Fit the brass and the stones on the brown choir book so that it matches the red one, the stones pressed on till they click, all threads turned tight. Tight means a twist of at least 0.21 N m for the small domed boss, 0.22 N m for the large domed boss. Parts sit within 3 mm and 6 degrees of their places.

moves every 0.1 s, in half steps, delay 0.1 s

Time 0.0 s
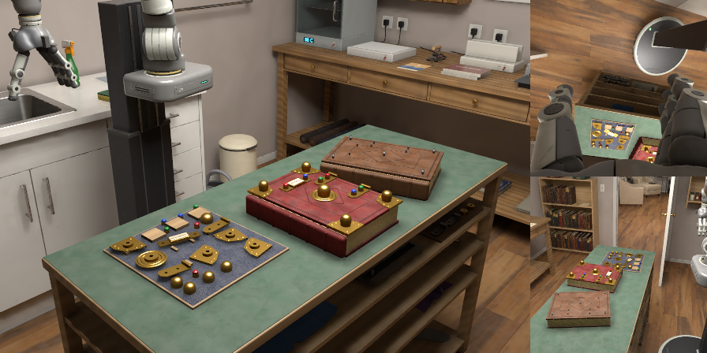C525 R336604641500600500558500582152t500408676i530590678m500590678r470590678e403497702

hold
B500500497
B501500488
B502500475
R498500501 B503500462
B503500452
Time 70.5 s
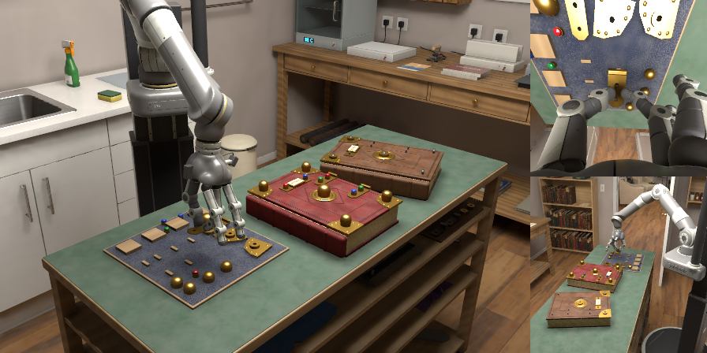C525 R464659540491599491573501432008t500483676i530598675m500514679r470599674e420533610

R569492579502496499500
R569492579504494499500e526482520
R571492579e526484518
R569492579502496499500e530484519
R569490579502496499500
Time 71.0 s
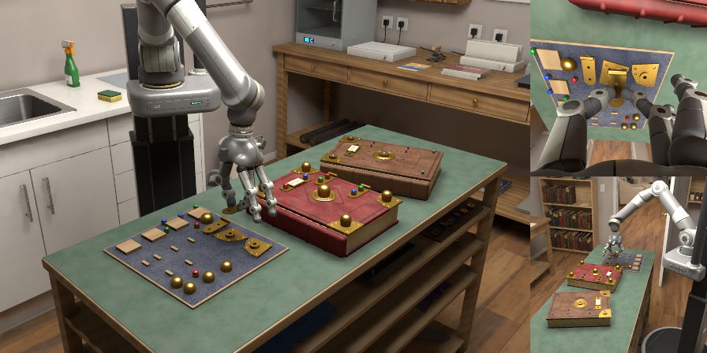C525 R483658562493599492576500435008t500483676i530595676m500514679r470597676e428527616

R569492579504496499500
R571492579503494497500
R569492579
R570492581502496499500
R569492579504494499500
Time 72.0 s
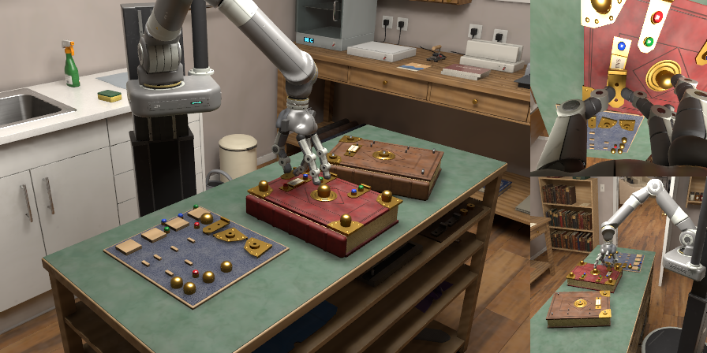C525 R522653606496600494581500442008t500483676i530595676m500514679r470597676e450522628

R571492581504496499500
R571492579501496497500
R569492579501496497500
R569492579501496497500e545518520
R569492579502494499500
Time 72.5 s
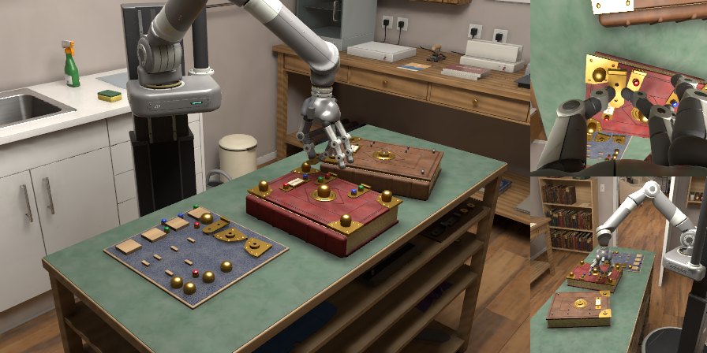C525 R541651628497600496583500445008t500483676i530595676m500514679r470597676e463525634

R568492577502494499500
R569492579501496497500
R567492580503496497500
R569490579503496497500
R568492577502496499500
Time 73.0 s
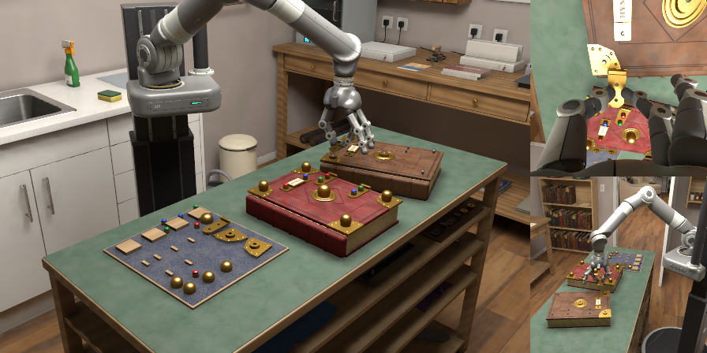C525 R560649650498600497586500449008t500483676i530595676m500514679r470597676e477530642

R569492579501494497500
R569494579501494497500e552536539
R569494579501496497500e552540543
R571498579501496497500e552546549
R569506579501494497500
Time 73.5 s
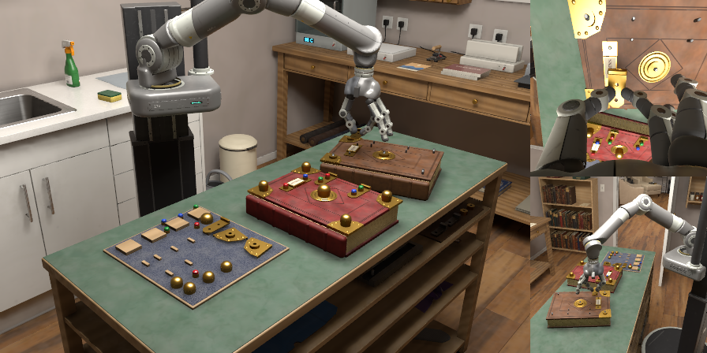C525 R579647671499600499588500452008t500483676i530595676m500514679r470597676e491540653

R562520573
R551538558501496497500
R536546540
R518544519
R506530504501500497500
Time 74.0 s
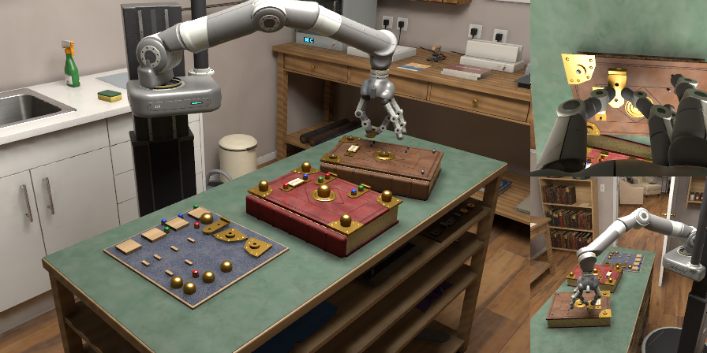C525 R595655689499600500590501456008t500483676i530595676m500514679r470597676e504555667

R500512500
hold
hold
hold
R500504500
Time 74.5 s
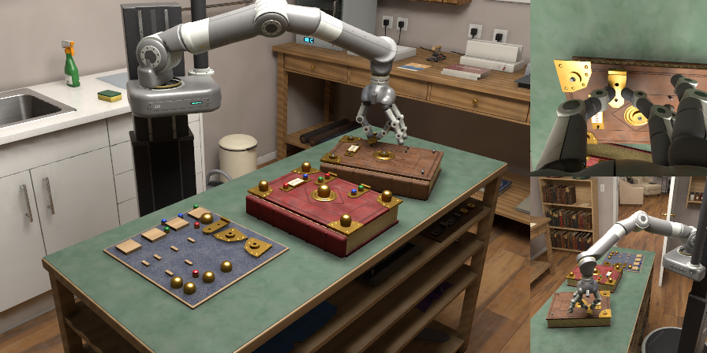C525 R596659690500600500590500456008t500483676i530595676m500514679r470597676e505558668

R502508499501500502500
R500512500
R500512500
R499512498
R499512498
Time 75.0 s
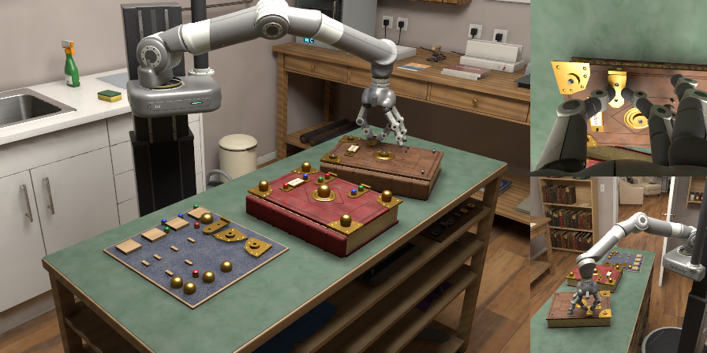C525 R596661690499600500590501456008t500483676i530595676m500514679r470597676e506560668

R500512500
R498510501
hold
R499500498
hold
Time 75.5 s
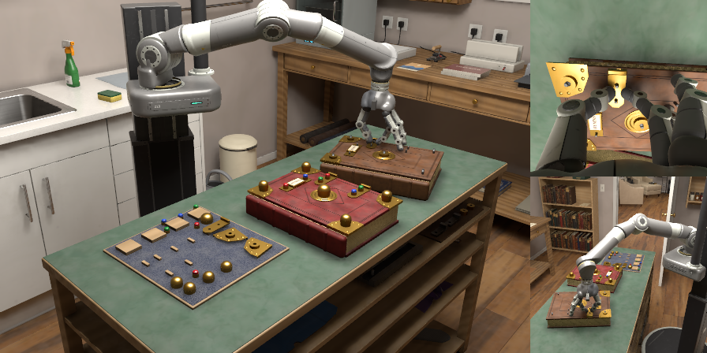C525 R596664690499600500590501456008t500483676i530595676m500514679r470597676e506561668

hold
Rm500474486r500499500
Rt500510495i500508496m500483491r500506496
Rt500497498i500517491m500501497r500517490
Rt500488500i500526484m500513500
Rt500487500i500519487m500516500r500516489
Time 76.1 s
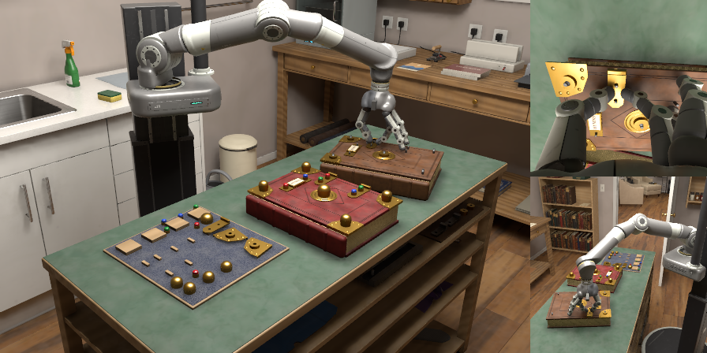C525 R596664690499600500590501456009t500481675i530606670m500514677r470607670e506561668

Ri500514489r500515489
Rm500506500
Rt500498500
R500496500
R497476499
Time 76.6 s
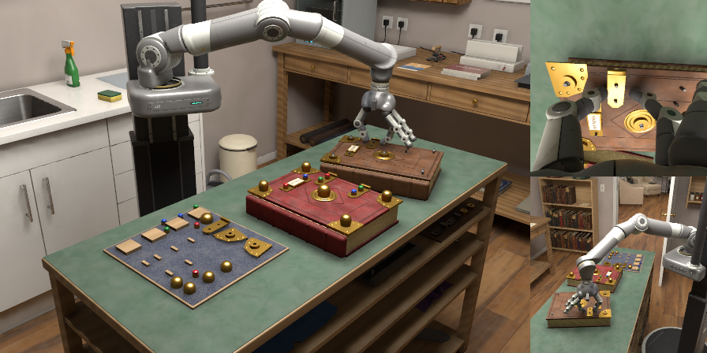C525 R596664690499600500590501456036t500469676i530625657m500529678r470624657e506561668

R493456492
R476446468500496500500
R457452445501494502500
R445466424501492502500e455446433
R438482416500490500500
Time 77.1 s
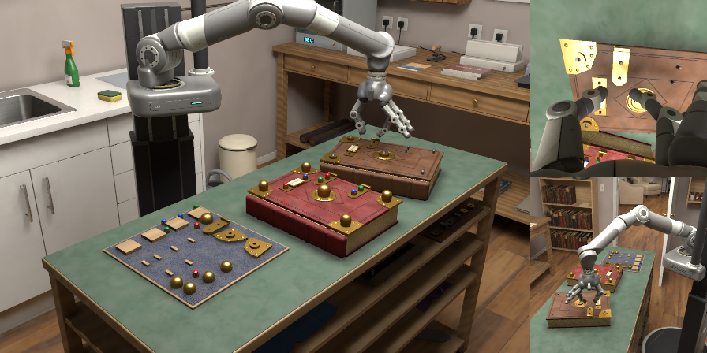C525 R590653681500600500591501459036t500469676i530625657m500529678r470624657e501551662

R435496413500490500500
R435502413501490502500
R435504415501490502500
R435506413501490502500
R435504413501490502500
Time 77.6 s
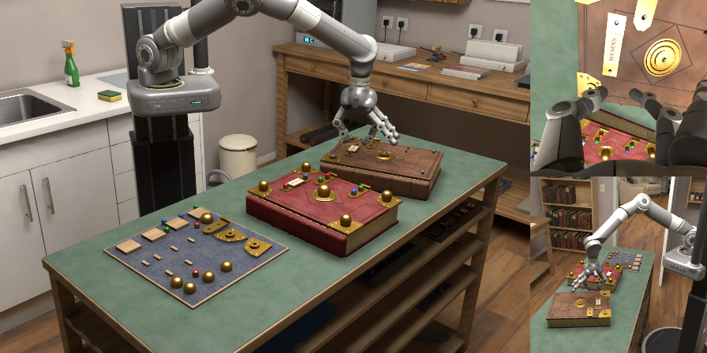C525 R572652657500600500595500468036t500469676i530625657m500529678r470624657e486539645

R435504413501490502500e446484449
R437506414500490500500e446486451
R437506412500490500500e447486458
R437504412498490501500e448488461
R435504415499492503500
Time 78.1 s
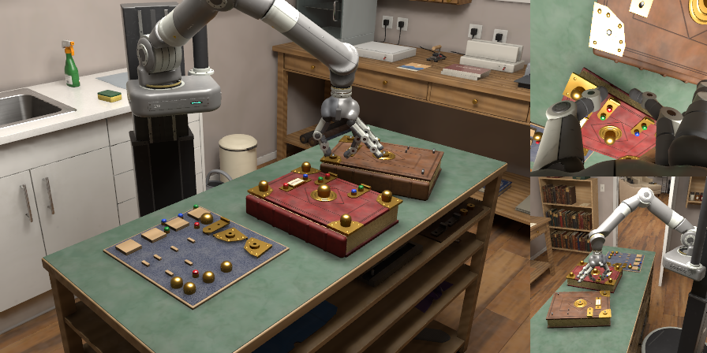C525 R554654633500600500598500478036t500469676i530625657m500529678r470624657e471534632

R435504415501492502500
R435506413500490500500
R435506413500490500500
R437506412500490500500
R437506414500490500500
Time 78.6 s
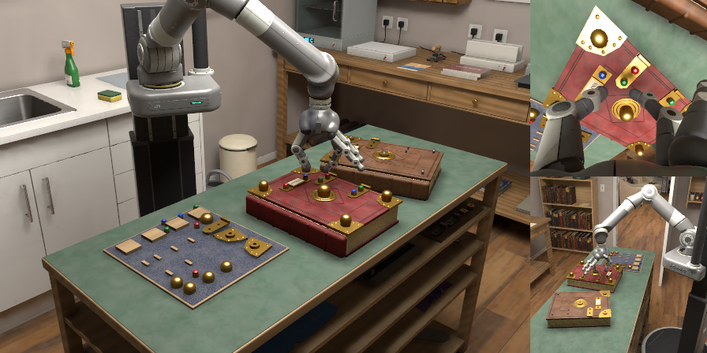C525 R536655610500600500599500487036t500469676i530625657m500529678r470624657e456532622

R435504415501490502500
R435504415499490503500e451508471
R437506412498492501500e451512471
R437506412500490500500
R437506412500490500500
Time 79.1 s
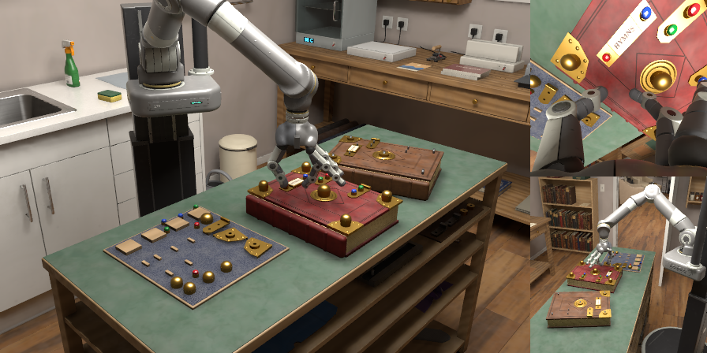C525 R519657586500600500600500497036t500469676i530625657m500529678r470624657e442533614

R437504414500490500500
R435506415500490500500
R435506413498492501500
R435506413498492501500
R437506414500490500500
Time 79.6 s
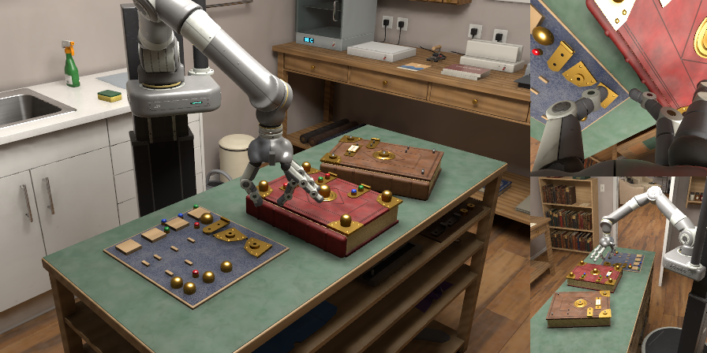C525 R501658562500600500600500506036t500469676i530625657m500529678r470624657e431537608

R437504414500490500500
R437506412498490501500e468534477
R435506413498490501500
R435506415500490500500
R437504414500490500500
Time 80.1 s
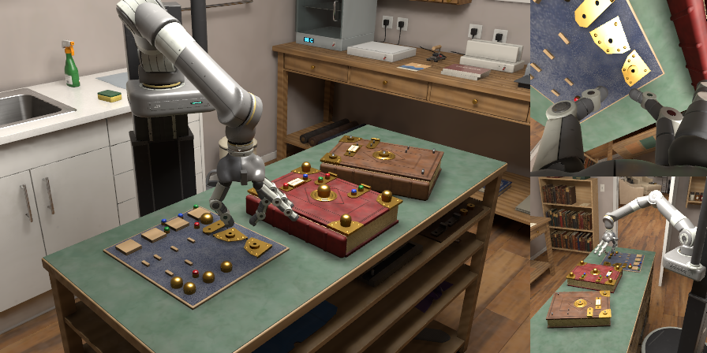C525 R483660538500600501599500516036t500469676i530625657m500529678r470624657e422546602

R437506412498490501500
R437508412498490501500
R437512414498490501500
R438518416498492501500
R446528426498492501500
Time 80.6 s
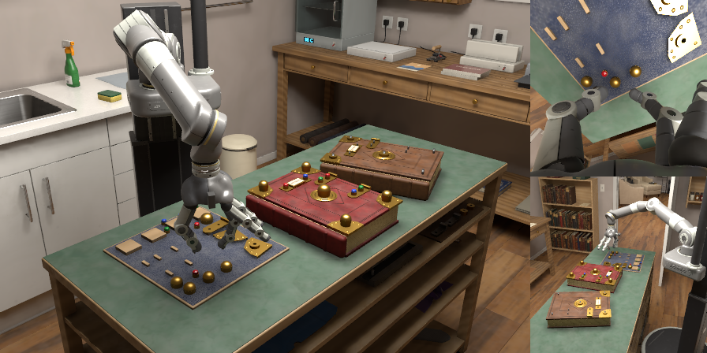C525 R465662514500600501597500526036t500469676i530625657m500529678r470624657e420560597

R454538438498492501500
R471542460
R486538479
R495520493498500501500
hold
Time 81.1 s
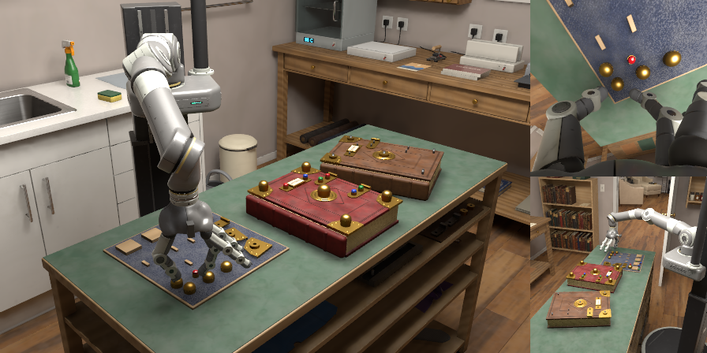C525 R456672503500600501595500530036t500469676i530625657m500529678r470624657e425579593

hold
hold
R501514497
R499530498
R500534500
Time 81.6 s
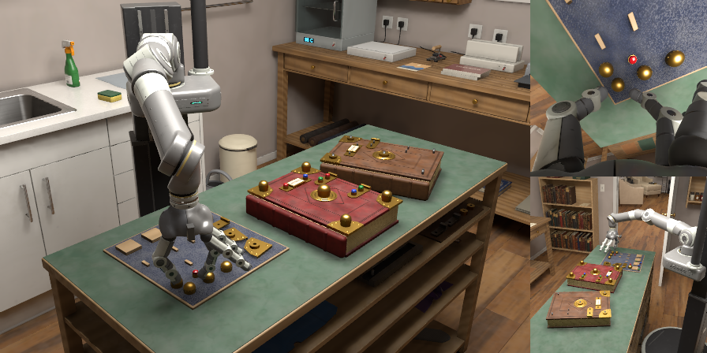C525 R456674502500600500595500530036t500469676i530625657m500529678r470624657e425580593

R500526500
R500516500
R500510500
R500506500
hold
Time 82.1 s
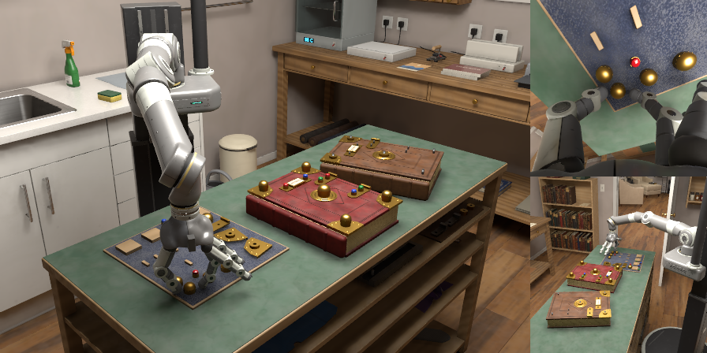C525 R456680502500600500595500530036t500469676i530625657m500529678r470624657e426585593

hold
Rt500504500m500497500
Rt500505500m500496500
hold
Rt500505500m500496500
Rt500504500m500496500
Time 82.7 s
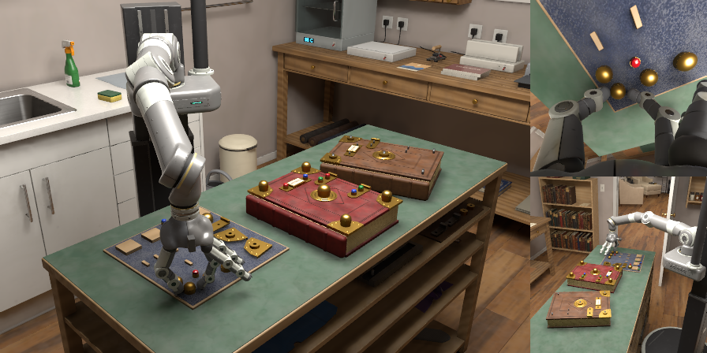C525 R456680502500600500595500530028t500473676i530625657m500525678r470624657e426585593

hold
Rt500503499i500499501m500496499
Rt500509497i500495504m500487496r500496503
Rt500515494i500493506m500478491r500493506
Rt500516494i500493506m500476490r500493506
R500496500t500517494i500492506m500476490r500492506
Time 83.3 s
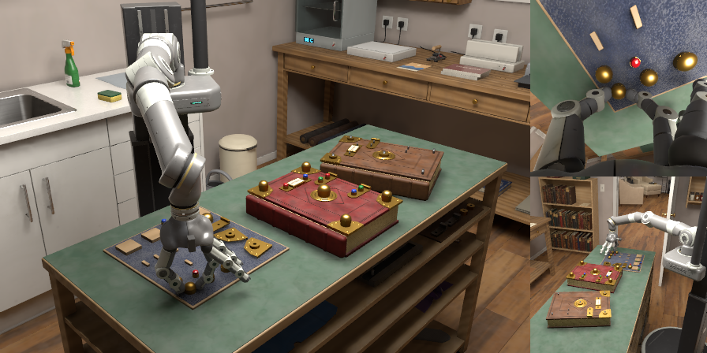C525 R456680502500600500595500530021t500477675i530620661m500521677r470620661e426585593

R500488500i500492506r500492506
R501476502i500492506r500492506
R504460505500498500500i500492505r500492505
R509448514500494500500i500492505r500492505e478452504
R520440533500486500500e467428508
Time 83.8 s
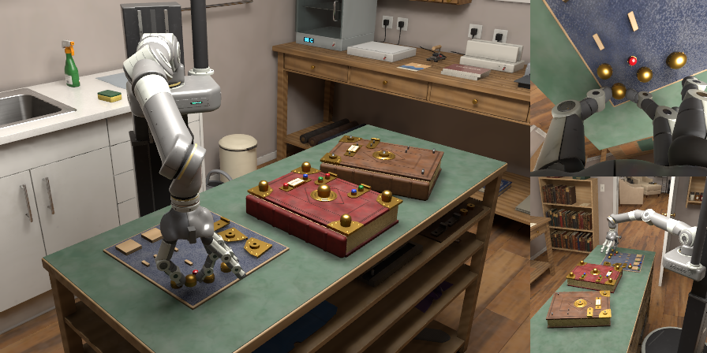C525 R457673503500600500595500531020t500477675i530608670m500521677r470608670e425581593

R532442552500478500500i500494503r500494503e471410515
R545450571500470500500e475410520
R551464582502464499500i500495502r500495502e478422523
R552476585502462499500i500495502r500495502e485434522
R552484585502462499500i500495502r500495502
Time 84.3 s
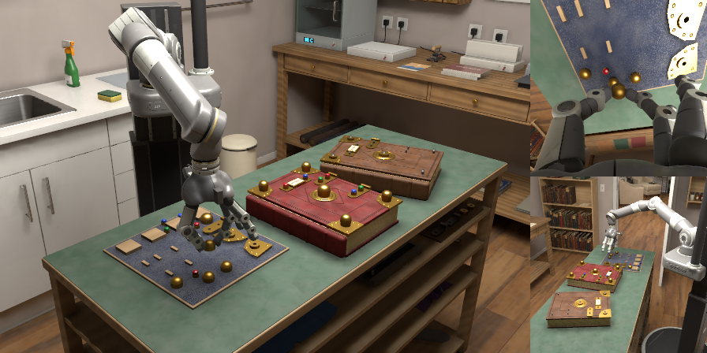C525 R468661520500600499584500555020t500477675i530599674m500521677r470599674e417558597

R555488587502462499500
R555490587502462499500
R555490587502464499500
R554490585502464499500
R554488585502462499500e509474514
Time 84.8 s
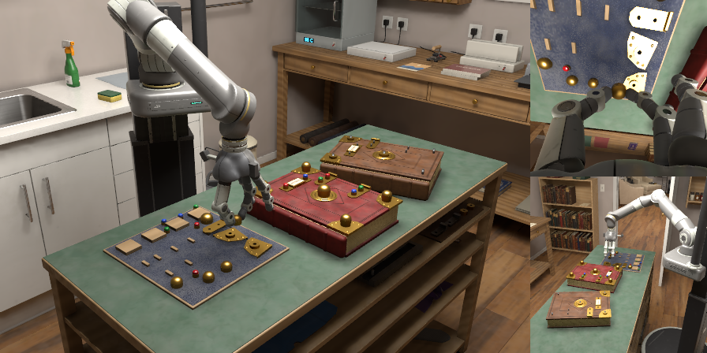C525 R483658544500600499559500581020t500477675i530595676m500521677r470595676e417545603

R554490585502462499500e511478513
R555490587502464499500e515478514
R555490587500464500500e519480512
R555488587500462500500
R554488585502462499500
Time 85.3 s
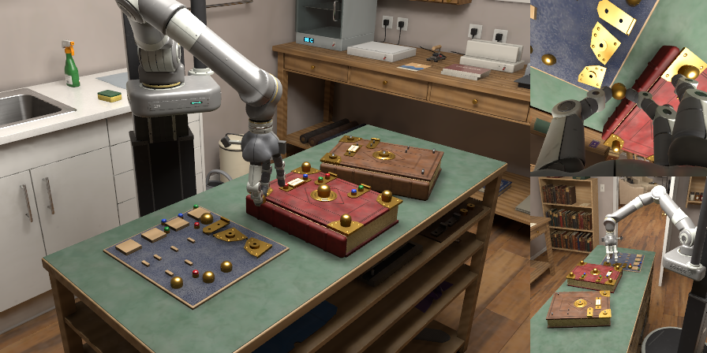C525 R498655568500600499527500596020t500477675i530595676m500521677r470595676e421538607

R554490585502462499500
R554490585500464500500
R554490585500464500500
R555488587502462499500
R552490585503462501500e535498509
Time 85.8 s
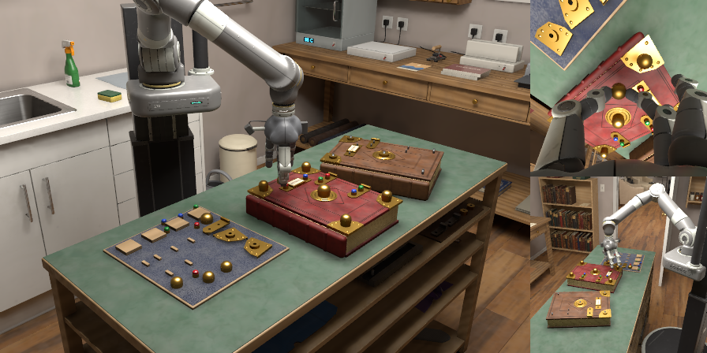C525 R513652591500600500491500600020t500477675i530595676m500521677r470595676e429533611

R552490585500464500500e537500508
R555490587502464499500
R555490587502462499500
R554490585500462500500
R554490585500464500500
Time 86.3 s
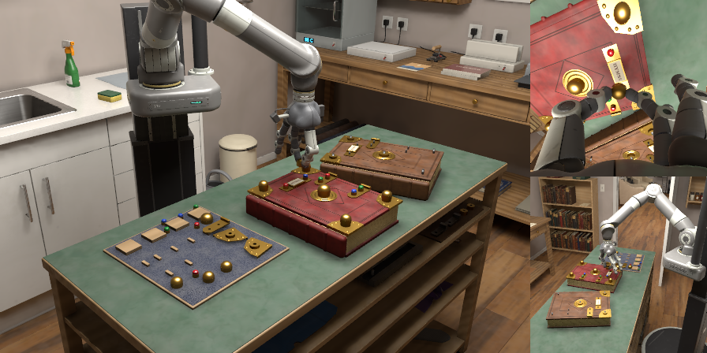C525 R528650615500600500456500590020t500477675i530595676m500521677r470595676e440533614

R555488587502464499500
R552490585502462499500
R554490585499462498500e552512520
R554492585499464498500e554514521
R552498585500464500500e559516523
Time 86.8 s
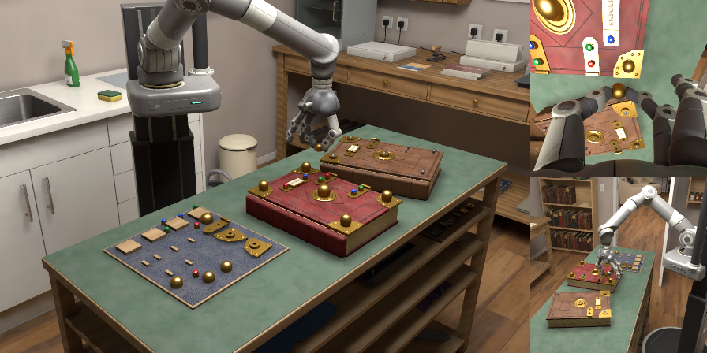C525 R543647638500600500427500569020t500477675i530595676m500521677r470595676e455534619

R551508584500464500500e563522526
R549526576500466500500e562530524
R539538562501472497500e555534518
R522542539501484497500e538530510
R508538516499492498500e522524503
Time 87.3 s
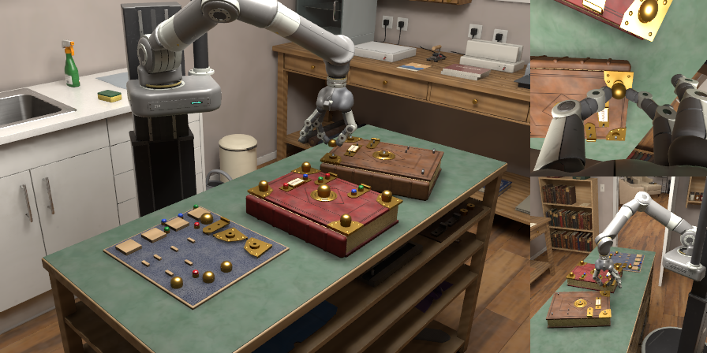C525 R556653659500600500410500544020t500477675i530595676m500521677r470595676e471541626

R501522504
R500506500502500499500
hold
hold
hold
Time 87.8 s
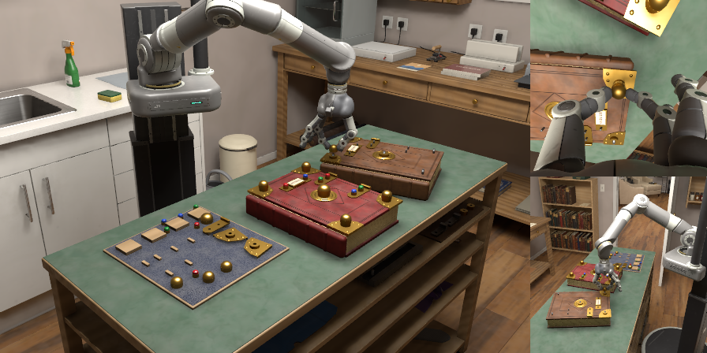C525 R556657660500600501409500542020t500477675i530595676m500521677r470595676e474545626

R501504502
R501508502
R501510502
R500510500
R498510501
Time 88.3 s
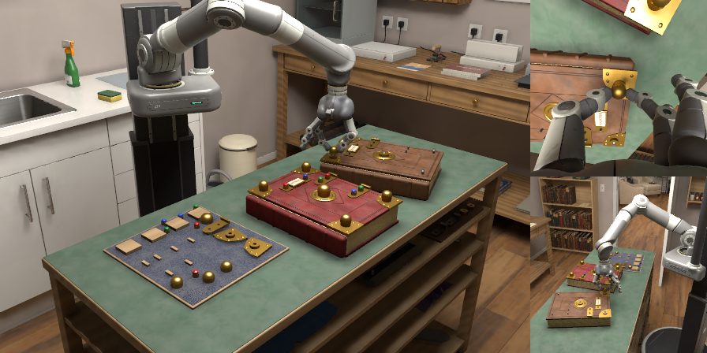C525 R557659660500600501409500542020t500477675i530595676m500521677r470595676e475545626

R498508501498506501500
R498504501498540501500
R500500500500578500500
R499498498500594500500e499494504
R499498498500596500500
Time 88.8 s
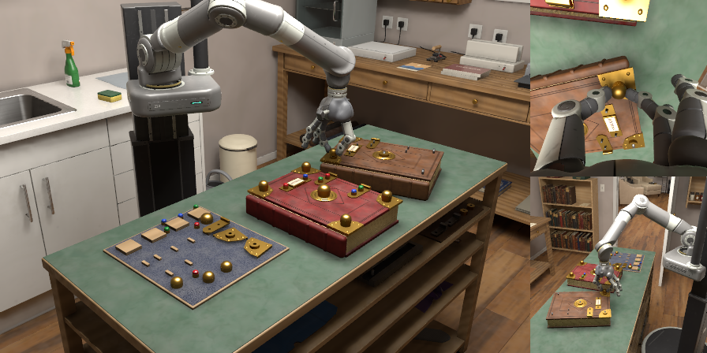C525 R556661660500600500432500574020t500477675i530595676m500521677r470595676e476545627

R499498498500596500500
R497498499500596500500
R497500499500596500500e500490506
R497500499500596500500
R497498499500596500500
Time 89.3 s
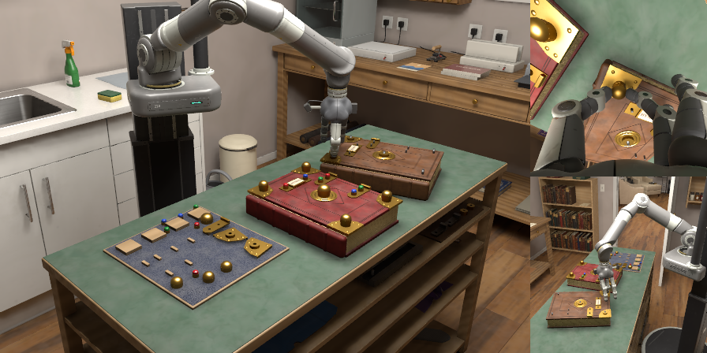C525 R557661660500600500518500598020t500478675i530595676m500521677r470595676e476543629

R497498499500596500500e500488511
R496500499500596500500
R496500499500596500500
R496500501500596500500
R496500501500598500500e503488514
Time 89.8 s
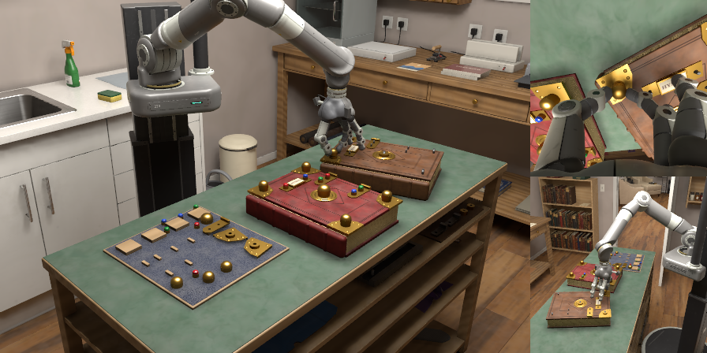C525 R556661660500600500589500545020t500478675i530595676m500521677r470595676e477539633

R498500501500600500500
R498500501500602500500
R498500501500602500500
R498500501500600500500e504490518
R498500501500600500500
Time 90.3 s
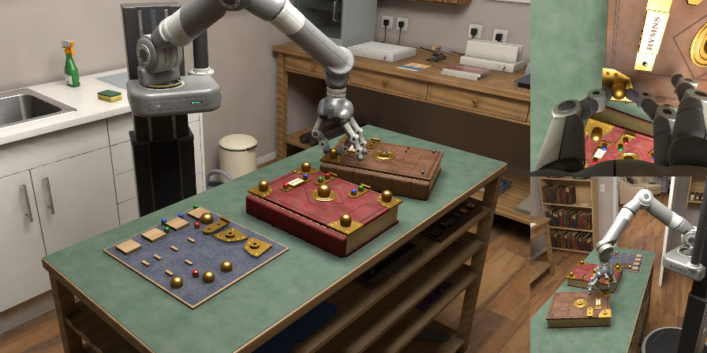C525 R556661660500600500588499453020t500478675i530595676m500521677r470595676e478535638

R498500501500600500500
R499500503500600500500
R499500503500600500500
R500500500502602499500e506490521
R500500500500602500500
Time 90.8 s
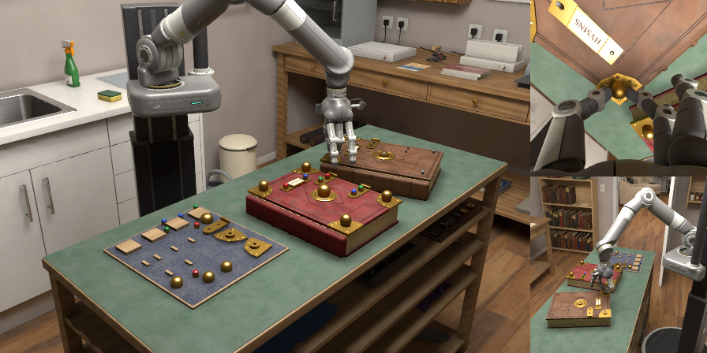C525 R556661660500600500512500401020t500478675i530595676m500521677r470595676e480531645

R500500500500600500500
R500500500500600500500e506490523
R500500500500582500500
R500500500500540500500
R500500500500510500500
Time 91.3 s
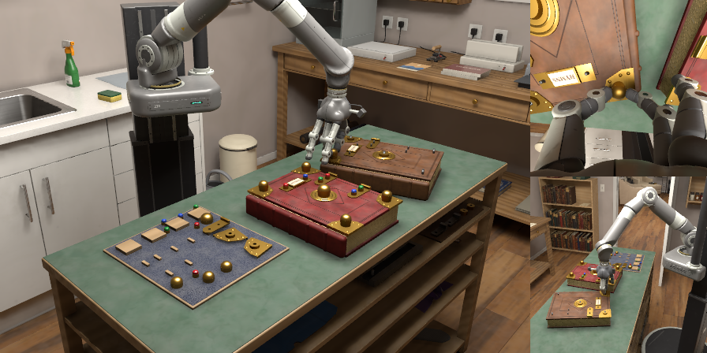C525 R556661660500600500433500425020t500478675i530595676m500521677r470595676e481528652

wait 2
Rt500509497m500486495
Rt500501500m500499500
Rt500499500m500501500
Rt500497500m500502500
Rt500496500m500503500
Rt500494500i500507497m500505500r500507497
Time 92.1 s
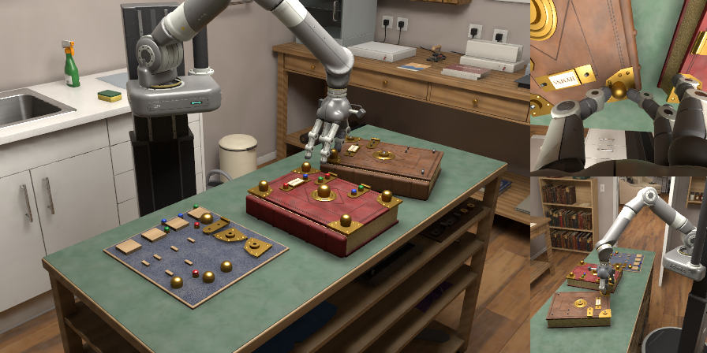C525 R556661660500600500432500426025t500475676i530595676m500524678r470595676e481528652

Ri500518490r500518490
Ri500520488r500520488
Ri500517488r500517488
Rt500499500i500513490r500513490
R498500501500480500500i500509493r500509493
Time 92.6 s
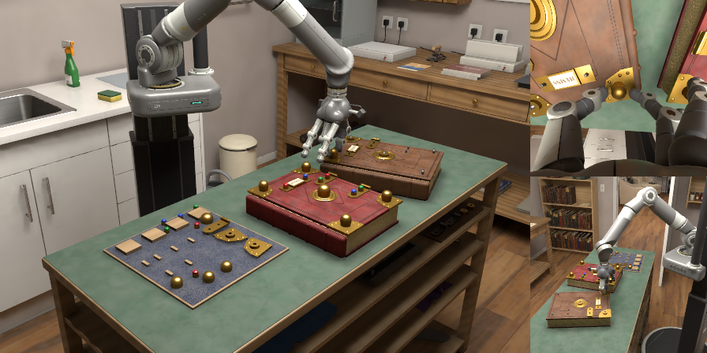C525 R556661660500600500432500426035t500470676i530617663m500528678r470617663e481528652

R497500499500438500500
R497500499499408498500i500503498r500503498
R499500498499398498500
R499500498500396500500e492516465
R499500498500398500500
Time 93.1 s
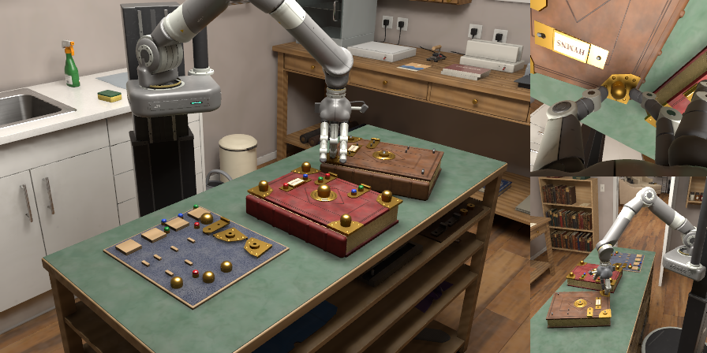C525 R556661660501600500497500400035t500470676i530625657m500529678r470625657e480530648

R501500497502398499500
R500498500502398499500
R500500500500398500500e496520472
R500502500500400500500
R500500500500402500500
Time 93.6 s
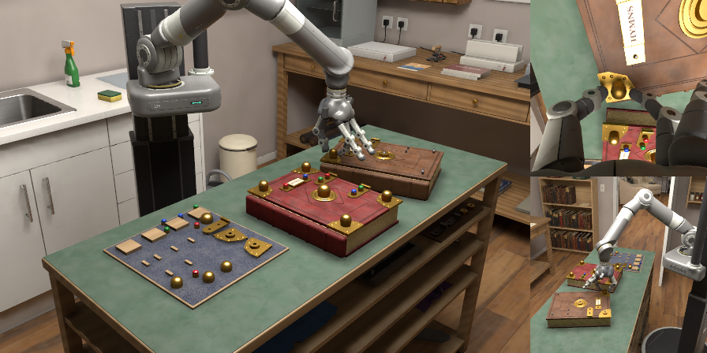C525 R556661660501600501581500442035t500470676i530625657m500529678r470625657e478534639

R500500500500402500500
R500500500500402500500
R499500498500402500500e499520479
R500500500498402501500
R500500500498404501500
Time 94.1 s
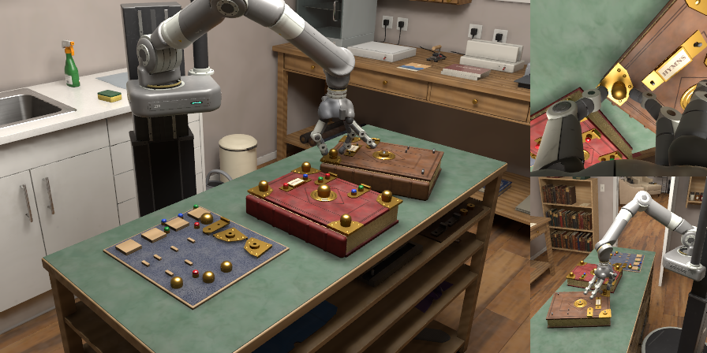C525 R556661660500600501595500531035t500470676i530625657m500529678r470625657e477539634

R499500503500404500500
R500498500500402500500e496514484
R499500498500402500500
R500500500500402500500
R500500500500402500500
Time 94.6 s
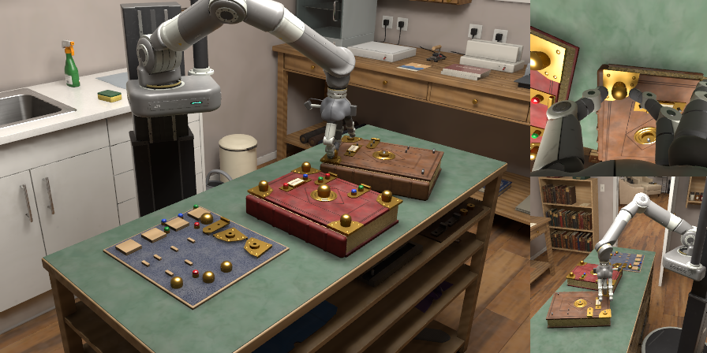C525 R556661660500600500531500595035t500470676i530625657m500529678r470625657e476542630

R498500501500402500500e499512490
R498500501500402500500
R500500500500402500500
R500498500500404500500e499510490
R500500500498428501500
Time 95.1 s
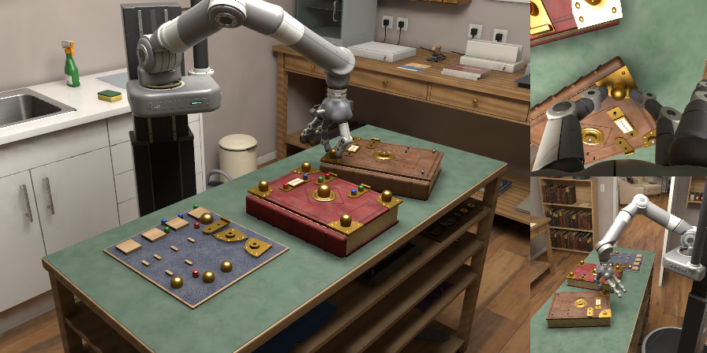C525 R556661660500600500442500581035t500470676i530625657m500529678r470625657e476545628

R500500500500468500500
R501500502500494500500
hold
Rt500501500
Rt500505500m500496500
hold
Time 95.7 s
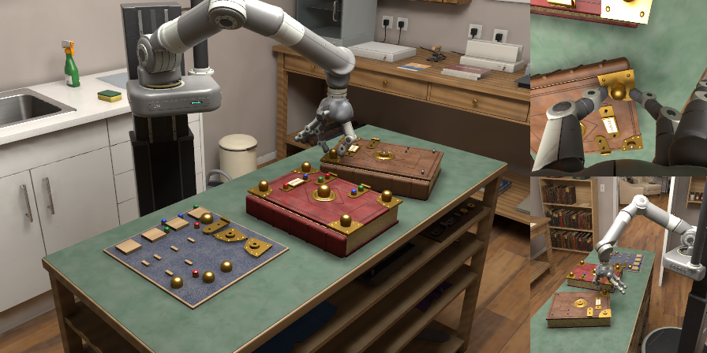C525 R556661660499600499424500565035t500470676i530625657m500529678r470625657e476546627

Rt500505500m500496500
Rt500501500m500499500
Rt500504499i500499501m500494499r500499501
Rt500509497i500496504m500487496r500496504
Rt500514495i500492507m500480493r500492507
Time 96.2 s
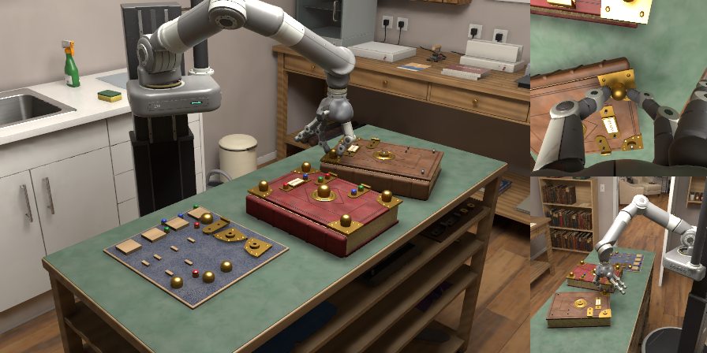C525 R556661660499600499425500566025t500475676i530624658m500523677r470624657e476546627

Ri500491507m500481492r500491507
R499500498500506500500t500514495i500492507m500480492r500492507
R499500498500516500500i500492506r500492506
R500500500500544500500i500492505m500481493r500492505e503478520
R498500501500580500500i500492505r500492505e511450554
